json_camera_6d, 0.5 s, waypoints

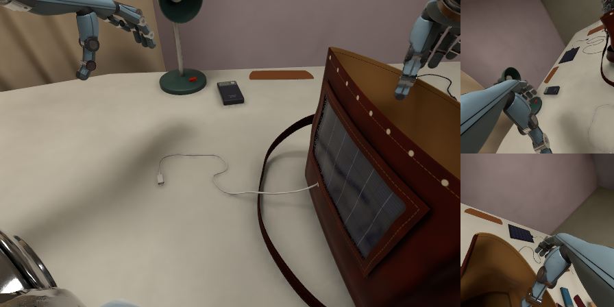R 293 -131 408, 0 72 69, 58 -56 59, 108, tips 16 23 126, 25 155 127, 7 155 127, -11 156 122, -28 156 103. L -214 -182 483, 1 73 68, -50 60 -63, 108, tips 16 -9 119, 25 -170 118, 7 -170 118, -12 -171 113, -28 -166 92. Camera 450, 0 -72 -69
{"right": {"position": [0.293, -0.131, 0.408], "rotation": [-0.814, -0.401, 0.421, 0.581, -0.562, 0.588], "gripper": 0.108, "thumb": [0.016, 0.023, 0.126], "index": [0.025, 0.155, 0.127], "middle": [0.007, 0.155, 0.127], "ring": [-0.011, 0.156, 0.122], "little": [-0.028, 0.156, 0.103]}, "left": {"position": [-0.214, -0.182, 0.483], "rotation": [0.865, 0.334, -0.374, -0.501, 0.598, -0.626], "gripper": 0.108, "thumb": [0.016, -0.009, 0.119], "index": [0.025, -0.170, 0.118], "middle": [0.007, -0.170, 0.118], "ring": [-0.012, -0.171, 0.113], "little": [-0.028, -0.166, 0.092]}}

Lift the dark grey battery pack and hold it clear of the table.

{"right": {"position": [0.292, -0.131, 0.408], "rotation": [-0.813, -0.402, 0.421, 0.582, -0.562, 0.588], "gripper": 0.108, "thumb": [0.016, 0.023, 0.126], "index": [0.025, 0.155, 0.127], "middle": [0.007, 0.155, 0.127], "ring": [-0.011, 0.156, 0.122], "little": [-0.028, 0.156, 0.103]}, "left": {"position": [-0.137, -0.180, 0.650], "rotation": [0.982, 0.089, -0.166, -0.181, 0.688, -0.702], "gripper": 0.108, "thumb": [0.016, -0.010, 0.119], "index": [0.025, -0.170, 0.118], "middle": [0.007, -0.170, 0.118], "ring": [-0.011, -0.170, 0.113], "little": [-0.029, -0.167, 0.091]}}
